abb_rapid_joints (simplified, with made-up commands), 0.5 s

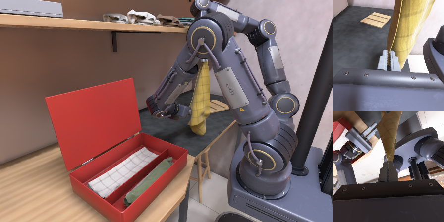R joints -12 27 34 62 -7 111 80, 378 -32 376, -29 24 -93, -55 -83 -4, 2. L joints -10 32 -13 109 61 68 -137, 416 15 148, -9 -92 -38, -100 9 0, 6. Torso joints 442. Base. Camera 56 736 471, 51 -77 -38, -83 -56 2
T_ROB_R: MoveAbsJ [-12.4,27.1,34.3,62.0,-7.2,110.8,80.2], v10, fine, tool0;
T_ROB_R: g_MoveTo 1.8;
T_ROB_L: MoveAbsJ [-9.6,32.4,-13.1,109.5,61.4,67.5,-136.8], v10, fine, tool0;
T_ROB_L: g_MoveTo 6.2;
Set_torso [441.6];
Set_base [0.0,0.0,0.0];

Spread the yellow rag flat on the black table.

T_ROB_R: MoveAbsJ [-12.4,27.1,34.3,62.0,-7.2,110.8,80.3], v10, fine, tool0;
T_ROB_R: g_MoveTo 0.0;
T_ROB_L: MoveAbsJ [-9.6,32.1,-13.1,110.1,61.5,67.3,-137.2], v10, fine, tool0;
T_ROB_L: g_MoveTo 0.2;
Set_base [0.0,0.1,0.0];
